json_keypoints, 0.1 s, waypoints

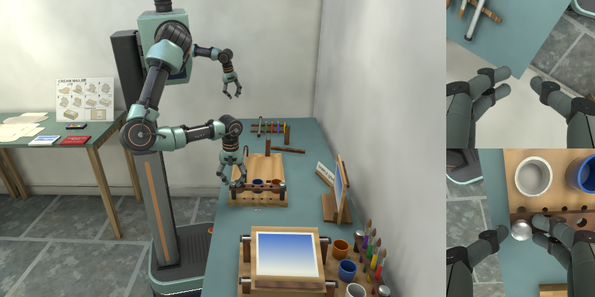R 225 -318 101, -1 0 -100, 97 -26 -1, 27, tips 0 -23 146, 12 21 147, -12 21 147. L 372 422 192, 15 3 -99, -97 -21 -15, 22, tips 0 20 146, 12 -19 147, -12 -19 146. Base. Camera 83 -1252 767, 11 87 -48, 99 -16 -6
{"right": {"points": [225.8, -317.6, 221.5, 202.5, -311.6, 101.6, 247.8, -323.8, 101.3], "thumb": [0.0, -22.7, 145.6], "index": [11.5, 21.2, 146.5], "middle": [-11.5, 21.4, 146.6]}, "left": {"points": [354.8, 418.5, 310.7, 352.2, 418.0, 189.0, 392.6, 426.8, 195.2], "thumb": [0.0, 20.0, 145.5], "index": [11.5, -18.9, 146.8], "middle": [-11.5, -18.9, 146.4]}, "base": [0.0, 0.0, 0.000]}

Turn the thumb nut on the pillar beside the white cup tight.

{"right": {"points": [226.3, -317.4, 221.1, 203.3, -311.6, 101.2, 247.9, -323.4, 101.0], "thumb": [0.0, -22.3, 145.1], "index": [11.5, 20.3, 146.4], "middle": [-11.5, 20.9, 146.4]}, "left": {"points": [354.4, 418.0, 311.1, 351.8, 417.5, 189.3, 392.1, 426.3, 195.6], "thumb": [0.0, 19.8, 145.7], "index": [11.5, -18.9, 146.7], "middle": [-11.5, -19.1, 146.3]}, "base": [-0.1, 0.6, 0.000]}
